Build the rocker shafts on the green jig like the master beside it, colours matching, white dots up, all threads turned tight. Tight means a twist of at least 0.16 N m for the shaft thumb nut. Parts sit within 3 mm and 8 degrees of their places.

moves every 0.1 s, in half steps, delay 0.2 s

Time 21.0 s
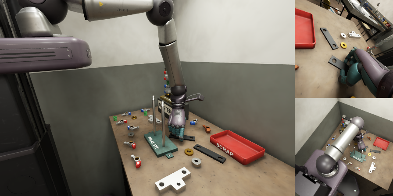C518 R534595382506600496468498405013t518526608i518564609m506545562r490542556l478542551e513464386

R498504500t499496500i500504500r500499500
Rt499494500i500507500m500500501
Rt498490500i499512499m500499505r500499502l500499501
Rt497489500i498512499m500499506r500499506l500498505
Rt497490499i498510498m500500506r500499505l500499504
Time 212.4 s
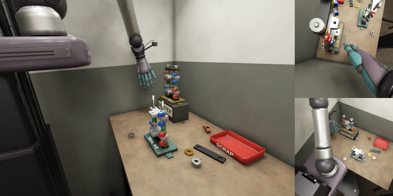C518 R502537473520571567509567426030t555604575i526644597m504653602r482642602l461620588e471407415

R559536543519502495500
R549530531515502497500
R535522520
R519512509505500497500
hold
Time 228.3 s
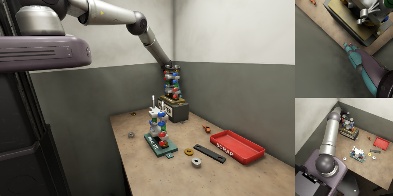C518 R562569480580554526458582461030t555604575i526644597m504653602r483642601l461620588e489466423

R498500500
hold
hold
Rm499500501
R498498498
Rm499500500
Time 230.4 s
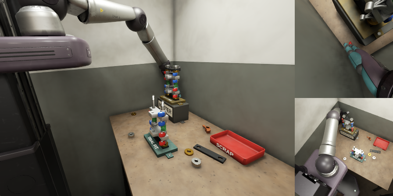C518 R559568486574551543467584456030t555604575i526644597m507653602r483642601l461621588e489461424

R478496520505474497500m494500500
R476498518505474497500
R474498520505476497500
R472498519504476499500
R472498517504476499500m495500499l500502497
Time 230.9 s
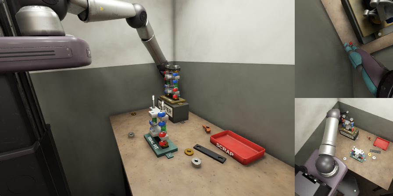C518 R554567491566549557477585453030t555604575i526644597m505653602r483642601l460620588e490458423

R471498515502476498500
R469498513503476496500
R468498508503476496500
R468498508503478496500m496500499
R468498507502478498500
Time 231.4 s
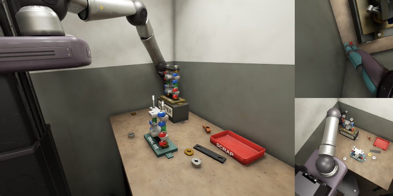C518 R549567495556548568487586451029t555604575i526644597m504652603r483642601l461620588e490456423

R466498506502478498500m496500500
R467498504504478499500m496501500
R467496502504478499500m497501499
R467496500504478499500
R468496498504478499500m497503497
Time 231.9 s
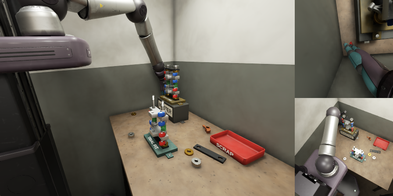C518 R542567498545546577497587450029t555604575i526644597m503651604r483642601l461620588e490453422

R468498498504478499500m498504497
R466498496504478499500
R462498495504478499500
R461500493504480501500m495503496
R459500493502480500500
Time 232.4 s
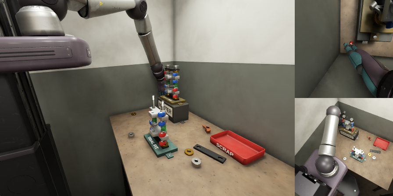C518 R535566498532543584507588452030t555604575i526644597m506653603r483642601l461620588e490449422

R459500491500482502500
R457502490500482502500
R455502490498484502500m494503496
R453502490498486502500
R451504489496486501500
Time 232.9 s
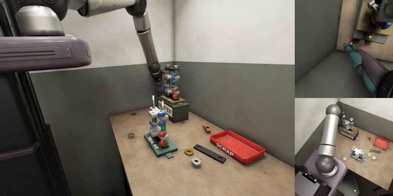C518 R527566498520543588513588454030t555604575i526644597m506654602r483642601l461621588e490446421

R450504487496486501500
R450504487494488501500m494502497
R448504483493490503500
R451504481493490503500m494502496
R451504479495492503500m494502497
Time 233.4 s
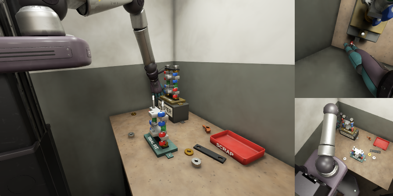C518 R518567496511546588518586453030t555604575i526644597m505654602r483642601l461621588e487443423

R451502479495492503500m494502497
R453502477495494503500m494501498
R454502475495496503500
R456502472495498503500m496501499
R456502472497498504500m496502498
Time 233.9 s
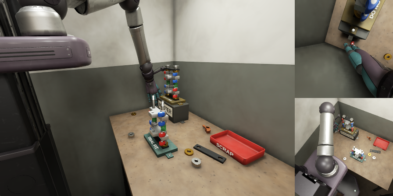C518 R509567493505550587521584450030t555604575i526644597m503654601r483642601l461621588e482439426

R457504468497498506500m497501498l500499500
R457504466497498506500m496500500e477490512
R466500463497500504500m500499502l499502497e480486509
R471498460495498503500m503499502l499504495e476486510
R473500457m504499502e476486510
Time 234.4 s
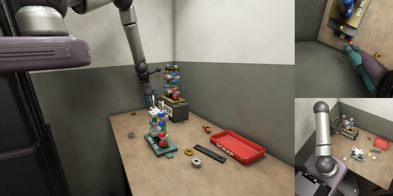C518 R500568487502553585520583448031t555604575i526644597m500655599r483642601l461619590e475436430

R476500455495498503500m503499501
R478500453
R482500452498498502500
R483500450498498502500
R485500450497498504500
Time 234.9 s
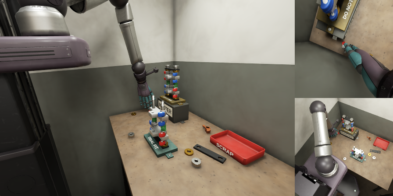C518 R495569479500555583519582446030t555604575i526644597m504653602r483642601l461620589e470433432

R486500451r500499500
R490500454r500503496
R491500458498500502500
R492498466
R494498475
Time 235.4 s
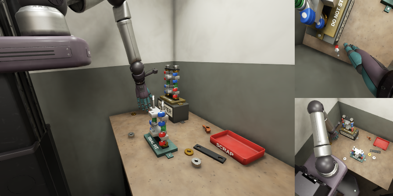C518 R492569470498556583518581445030t555604575i526644597m504654602r483640603l461620588e468432433

hold
hold
hold
hold
hold
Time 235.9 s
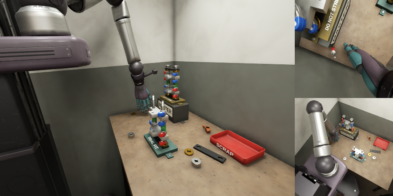C518 R491569465498557582518581444030t555604575i526644597m504654602r483642601l460621588e466431434

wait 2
R500480498
R503462496496496497500
R514442492487490492500
R523434486477480484500
R529436477465472478500
R528446468458464472500
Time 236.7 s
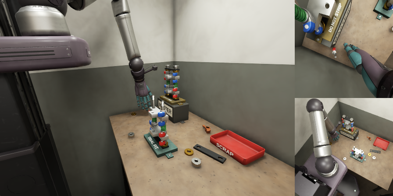C518 R492563465497560580521578442030t555604575i526644597m504654602r483642601l460621588e467426431

R524458458453460467500e522462459
R517472448451458465500r500499500e485476493
R511484441449458465500r499503496l500499501e460488519
R507496436449458466500l500502497e449502536
R504508434449460466500e443516547
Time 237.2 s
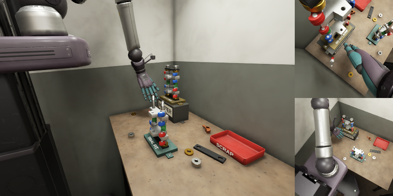C518 R497556457494582557551552431030t555604575i526644597m504654602r483640603l460621588e474416421

R501518435451460467500r500504495e439532556
R497528447455464470500r500503496e441546558
R493534458460468473500
R491530470469476478500
R491524480478482484500
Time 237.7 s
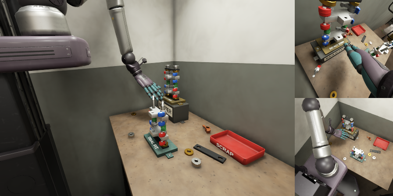C518 R498559444503597526577515438030t555604575i526644597m504654602r483642601l461621588e463419429

R496514487
hold
hold
hold
hold
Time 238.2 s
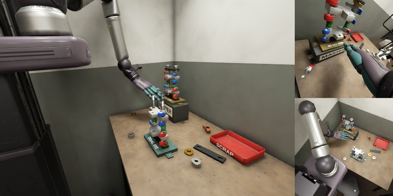C518 R498563440509598515584500445030t555604575i526644597m504654602r483642601l461621588e456426436

hold
hold
R498500498
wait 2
R498500498t503499501i499498502m500499502
Rt519481511i496490510m499482514r500495504l500499500
Rt521453530i492477520m499428522r502453519l502480513
Rt500424543i490468522m501398490r505411500l511440511
Rt457409540i493473516m503415460r507410461l516423482
Rt442428522i497483508m502460455r506448445l513442458
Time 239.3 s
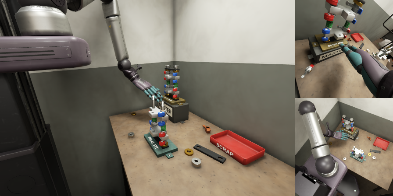C518 R498563440509598515584500445029t572587586i522634607m503628620r483630612l461616593e456427436

Rt458461506i499493503
Rt482480497m501498493l505498482
Rt491492497m500500495r500500497l502501495
Rm500500496l501501498
hold
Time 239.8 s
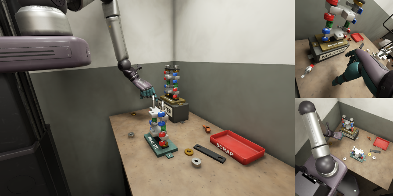C518 R498563440509598515584500445067t522493625i515606624m506544578r490541567l478538562e456427436

Rt498499500
hold
hold
hold
hold
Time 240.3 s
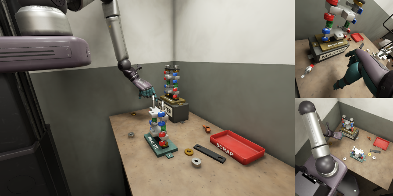C518 R498563440509598515584500445072t515487623i515606624m506544574r490541566l479539560e456427436

R502486502502492498500
R504474509505484497500
R507462519509472494500
R505458527513462494500
R503464531513456494500
R498476532515456495500
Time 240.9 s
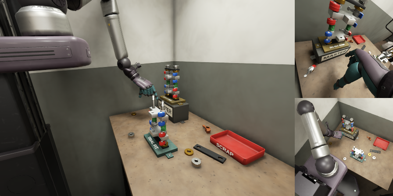C518 R498560442510598518587500451072t515488623i515606624m506544574r490541566l479539560e454424436

R494488533515454495500
R491498539517452497500
R488504543519448497500
R488510547520446500500
R487520552522444500500
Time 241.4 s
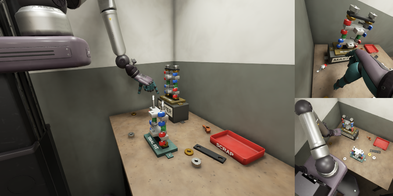C518 R498556449506595529598500480072t515488623i515606624m506544574r490541566l479539560e453421434

R486534556522442502500
R489560561522448504500
R493586562518456503500
R497602552514472502500e549614511
R499604538508488501500
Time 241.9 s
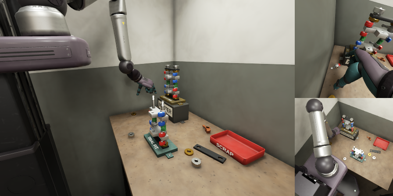C518 R496561461492591542598500517072t515488623i515606624m506544574r490541566l479539560e469428431

R500588524
R501566514
R501540506
hold
hold
